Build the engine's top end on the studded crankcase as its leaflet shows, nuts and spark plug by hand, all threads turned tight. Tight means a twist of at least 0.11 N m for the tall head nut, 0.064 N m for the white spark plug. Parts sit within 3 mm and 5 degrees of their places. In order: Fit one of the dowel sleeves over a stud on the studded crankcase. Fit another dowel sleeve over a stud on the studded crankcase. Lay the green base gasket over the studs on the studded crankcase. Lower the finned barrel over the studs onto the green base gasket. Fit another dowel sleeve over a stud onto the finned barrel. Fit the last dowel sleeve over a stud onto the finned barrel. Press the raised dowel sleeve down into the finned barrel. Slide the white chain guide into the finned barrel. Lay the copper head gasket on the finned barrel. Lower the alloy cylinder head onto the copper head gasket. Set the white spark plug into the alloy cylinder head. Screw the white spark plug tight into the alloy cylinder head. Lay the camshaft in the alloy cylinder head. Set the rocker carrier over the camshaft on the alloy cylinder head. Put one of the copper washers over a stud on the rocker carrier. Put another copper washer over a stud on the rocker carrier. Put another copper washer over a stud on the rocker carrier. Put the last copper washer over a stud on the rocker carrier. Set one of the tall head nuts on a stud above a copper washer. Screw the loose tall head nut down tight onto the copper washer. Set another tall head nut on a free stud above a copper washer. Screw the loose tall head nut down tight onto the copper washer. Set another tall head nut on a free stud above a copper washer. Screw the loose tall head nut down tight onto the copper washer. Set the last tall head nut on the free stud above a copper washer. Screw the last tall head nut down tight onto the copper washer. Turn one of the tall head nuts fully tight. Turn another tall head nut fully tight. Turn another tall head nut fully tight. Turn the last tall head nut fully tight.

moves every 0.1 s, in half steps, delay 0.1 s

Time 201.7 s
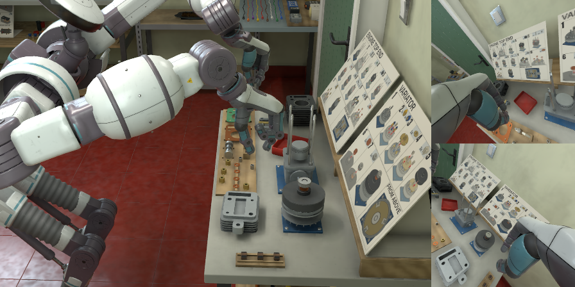C529 R525649519499600500596501529009t521538653i523579654m509554593e399624471 L531652623500600499426499433000t521454653i525428655m509444578e476586715

L570466435498532500500e512506459
L574490430498532498500e523524454
L570512435497528496500e539552459
L562536445497522496500e540562467
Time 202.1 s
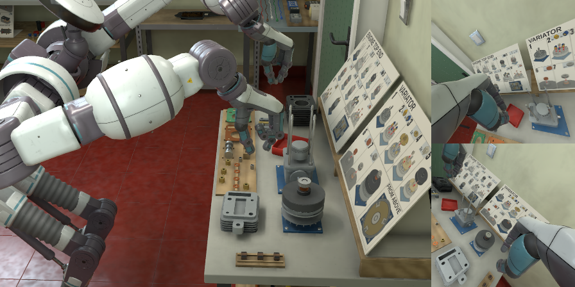C529 R525648519499600500596501529009t521538653i523579654m509554593e399623471 L546646609499600500412499452000t521454653i525428655m509444578e479587705

L547548460498516498500t502492498i500507498
L528546476498510498500
L512534487497506496500
L503516495
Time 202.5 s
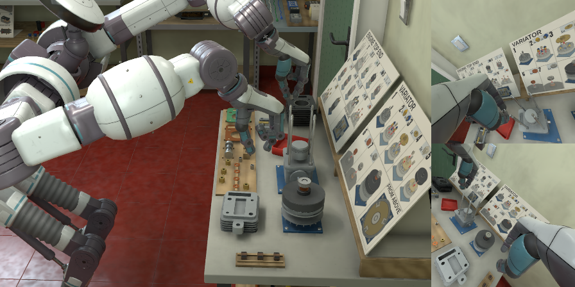C529 R525649519499600500596501529009t521538653i523579654m509554593e399623471 L554654601499600499408499462000t522454653i524427655m509444578e486597699

hold
hold
hold
hold
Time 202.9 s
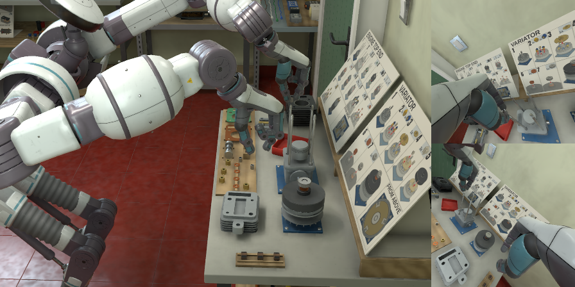C529 R525649519499600500596501529009t521538653i523579654m509554593e398623471 L554655601500600499407500463000t522454653i524427655m509444578e486599699

L500502500
L500504498
L498506498
L498508498502500502500
L498510498
